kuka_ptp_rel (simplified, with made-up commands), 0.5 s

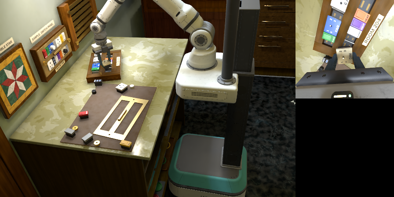R joints 1 41 96 0 43 -138, 631 -6 109, 0 1 -100, -69 -73 0, 46. Torso joints 580. Base. Camera -88 1347 940, 27 -75 -60, -96 -27 -9

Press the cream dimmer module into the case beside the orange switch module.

PTP_REL {A1 11.50, A2 6.52, A3 -12.96, A4 0.00, A5 6.60, A6 10.37}
GRIP(36.4)
